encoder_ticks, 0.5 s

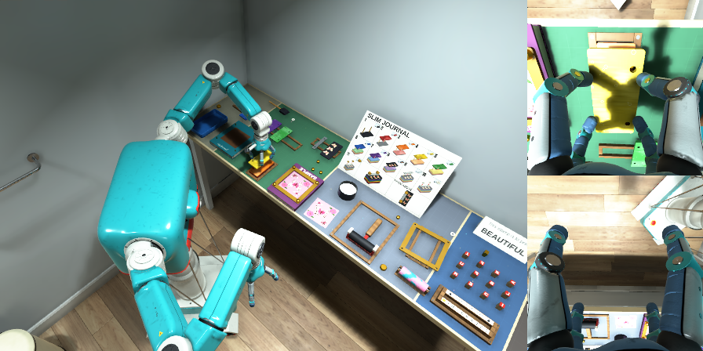R joints 90 84 -56 123 115 -102 -27, 352 -300 248, 1 -1 -100, 0 100 -1, 126, tips 0 -73 123, 72 0 123, 0 72 123, -72 0 123. L joints 102 83 -106 119 -79 68 -130, 404 340 85, 0 0 -100, -100 0 0, 70, tips 0 41 123, 42 0 123, 0 -43 123, -42 0 123. Torso joints 367. Base. Camera 379 -676 1194, 2 63 -77, 100 -4 -1
3074,3008,1413,3449,3361,893,1746,126,0,-73,123,72,0,123,0,72,123,-72,0,123,3212,2994,841,3398,1148,2823,569,70,0,41,123,42,0,123,0,-43,123,-42,0,123,367,0,0,2048

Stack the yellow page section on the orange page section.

3074,3008,1413,3449,3361,893,1745,126,0,-73,123,72,0,123,0,72,123,-72,0,123,3202,2989,839,3398,1138,2812,573,55,0,14,114,3,0,108,0,-3,108,-4,0,109,367,0,0,2048
